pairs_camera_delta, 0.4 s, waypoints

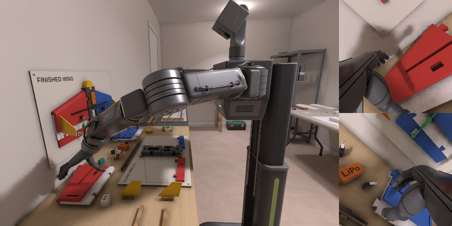R -233 92 1054, 3 97 23, -99 0 12, 43, tips 13 11 105, 20 67 105, 5 67 106, -8 34 55, -18 33 50. L -309 228 605, 10 97 23, 99 -11 2, 81, tips 13 31 89, 18 -110 90, 3 -110 91, -11 -111 88, -26 -105 70. Base. Camera 426, -3 -97 -23

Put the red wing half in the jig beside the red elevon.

R: position x=+0 y=+0 z=+0 rotation rx=-0.1 ry=-0.4 rz=+0.0 grip=+1 index index_x=+0 index_y=+0 index_z=+0 middle middle_x=+0 middle_y=+0 middle_z=+0 ring ring_x=+0 ring_y=+0 ring_z=+0 little little_x=+0 little_y=+0 little_z=+0 | L: position x=-38 y=+7 z=+47 rotation rx=+0.0 ry=+0.4 rz=-1.6 thumb thumb_x=+0 thumb_y=+0 thumb_z=+1 index index_x=+0 index_y=+0 index_z=+0 middle middle_x=+0 middle_y=+0 middle_z=+0 ring ring_x=+0 ring_y=+1 ring_z=+0 little little_x=-1 little_y=+0 little_z=+0 | base forward=+0 left=+0 turn_left=+0.0
